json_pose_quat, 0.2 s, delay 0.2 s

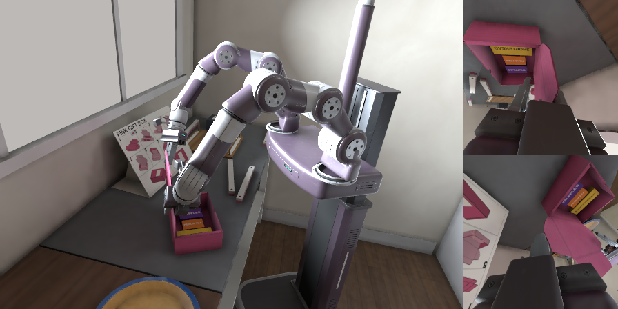R 523 -202 978, 29 51 -81, -64 73 23, 0. L 530 100 968, 15 -57 -81, 98 -1 19, 40. Base. Camera 605 858 1529, -27 -86 -44, -96 27 7
{"right": {"position": [0.523, -0.202, 0.978], "rotation": [0.228, -0.306, 0.902, 0.204], "gripper": 0.000}, "left": {"position": [0.530, 0.100, 0.968], "rotation": [0.273, 0.696, 0.648, -0.145], "gripper": 0.040}, "base": [0.000, 0.000, 0.000]}

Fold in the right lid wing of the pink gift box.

{"right": {"position": [0.523, -0.183, 0.968]}, "left": {"position": [0.513, 0.100, 0.966], "rotation": [0.276, 0.695, 0.648, -0.145], "gripper": 0.000}}
